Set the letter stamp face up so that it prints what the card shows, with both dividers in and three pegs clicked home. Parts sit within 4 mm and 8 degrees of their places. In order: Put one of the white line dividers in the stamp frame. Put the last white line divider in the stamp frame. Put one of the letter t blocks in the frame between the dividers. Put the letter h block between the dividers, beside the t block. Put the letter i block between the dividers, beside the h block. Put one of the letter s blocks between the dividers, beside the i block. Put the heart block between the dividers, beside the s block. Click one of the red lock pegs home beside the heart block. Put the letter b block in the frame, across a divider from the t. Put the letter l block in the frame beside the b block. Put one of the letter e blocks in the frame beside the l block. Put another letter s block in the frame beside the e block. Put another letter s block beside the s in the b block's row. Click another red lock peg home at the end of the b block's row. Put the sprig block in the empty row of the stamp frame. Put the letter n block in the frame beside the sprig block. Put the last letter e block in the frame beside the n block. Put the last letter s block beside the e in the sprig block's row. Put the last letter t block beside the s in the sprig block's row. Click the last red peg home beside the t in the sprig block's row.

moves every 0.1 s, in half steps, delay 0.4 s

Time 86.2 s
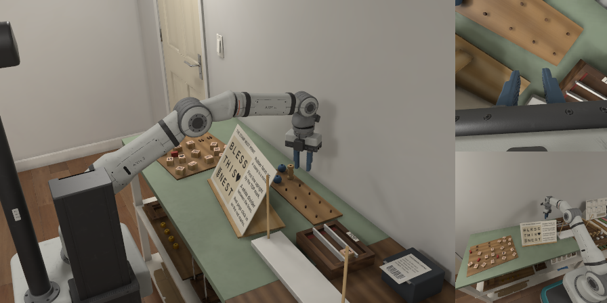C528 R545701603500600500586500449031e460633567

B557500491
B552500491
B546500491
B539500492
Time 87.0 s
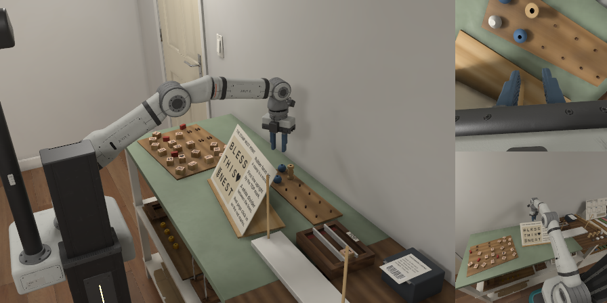C528 R528701639500600500585500447031e443633605

hold
hold
hold
hold
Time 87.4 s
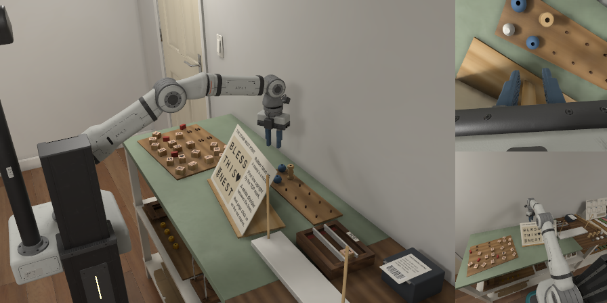C528 R525701646500600500584500446031e439633612

hold
hold
R490500526500494500500 B500500500
R480502556500486500500
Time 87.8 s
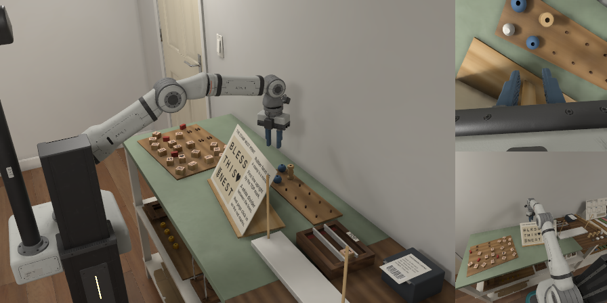C528 R525701646500600500584500446031e439633612

R464504596500474500500
R452506616500468500500
R441508622500466500500
R432508618500466500500
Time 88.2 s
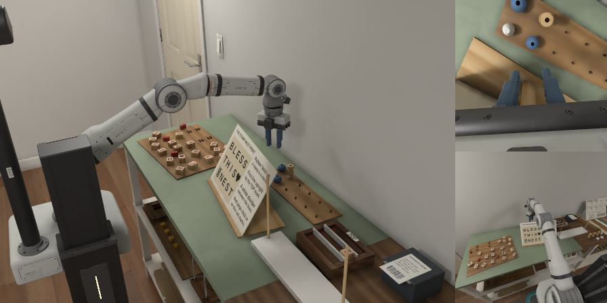C528 R525701647500600500585500447031e439634613

R422512611500464500500
R415514603500464500500
R408516596500464500500
R402516589500464500500
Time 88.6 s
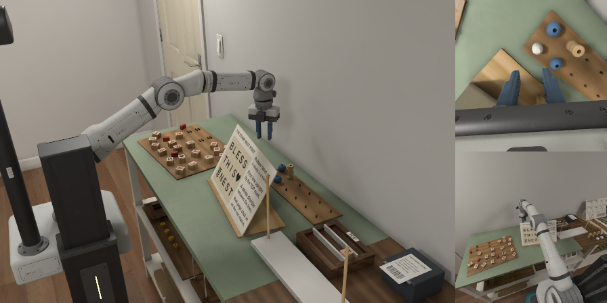C528 R516702668500600500594500465031e435635623

R398518585502464502500
R395520582502466502500
R392520578500466500500
R390520577500466500500
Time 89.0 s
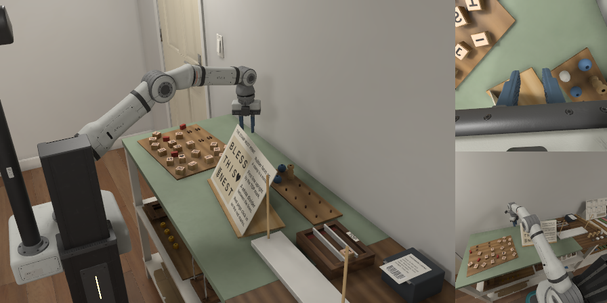C528 R499705689500600499599500490031e426632634

R388518577500464500500
R388518575500464502500
R386520575500464500500
R386522575500466500500
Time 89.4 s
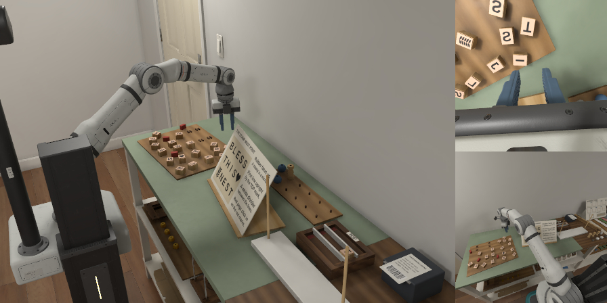C528 R481709704500600500599500511031e416627641

R386524575500466500500
R387524573500464502500
R387520573502464502500
R386512575502466502500
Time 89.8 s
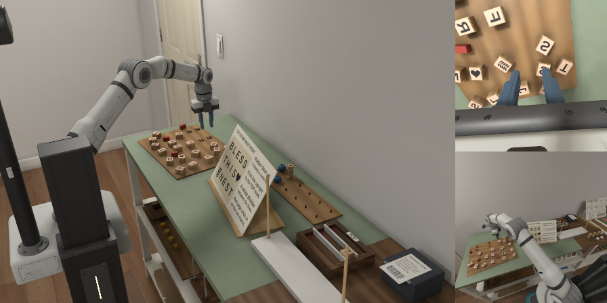C528 R455713721500600499592500538031e405625649

R386508575500466500500
R388508575500464500500
R388514575500464500500
R393518572500466500500
